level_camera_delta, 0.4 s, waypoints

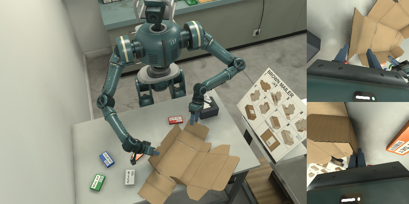R -75 1231 671, 62 76 16, -72 48 51, 3. L 156 1208 862, -18 86 -48, -52 -50 -69, 56. Base. Camera 1284, -6 76 65, 100 8 0

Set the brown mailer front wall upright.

R500500500500500500498 L541475480484528499500 B500500500
